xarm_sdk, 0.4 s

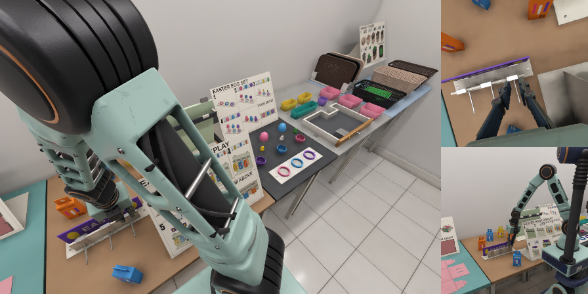R 408 204 86, 23 1 -97, 0 -100 -1, 21. Base. Camera -12 90 694, 60 -40 -70, -55 -83 0
arm.set_servo_cartesian([408.5, 204.0, 86.0, -179.7, -13.2, -0.1])
arm.set_gripper_position(132)
base.move(0.0, 0.0, 0.0)

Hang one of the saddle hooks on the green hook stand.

arm.set_servo_cartesian([405.5, 206.0, 57.9, -179.9, -13.6, 0.0])
base.move(0.0, 0.2, 0.0)
